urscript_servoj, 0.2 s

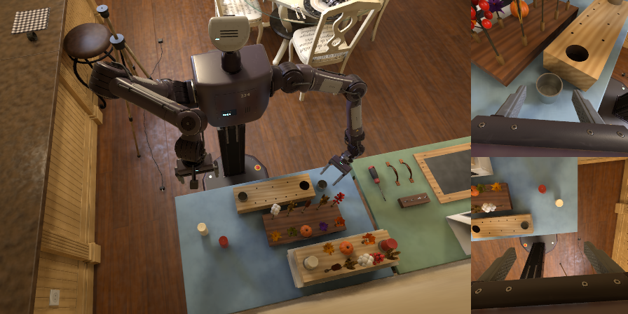R joints 160 35 -131 115 -75 51 155, 403 -184 576, 0 0 -100, 0 -100 0, 110. L joints 23 75 -93 65 14 51 -133, 327 451 80, 39 -67 -64, -86 -50 0, 74. Torso joints 908. Base. Camera 816 -113 1486, -45 7 -89, 19 98 -3
servoj([2.7948, 0.6091, -2.2941, 2.0024, -1.3130, 0.8869, 2.7140]) # right
rq_move(0) # right
servoj([0.3941, 1.3061, -1.6215, 1.1397, 0.2523, 0.8869, -2.3283]) # left
rq_move(83) # left
set_torso([0.908])
set_base([0.000, 0.000, 0.0000])

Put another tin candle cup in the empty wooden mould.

servoj([2.7934, 0.6071, -2.2935, 2.0008, -1.3125, 0.8874, 2.7146]) # right
servoj([0.3939, 1.3076, -1.6221, 1.1418, 0.2523, 0.8821, -2.3281]) # left
set_base([0.000, 0.000, -0.0001])
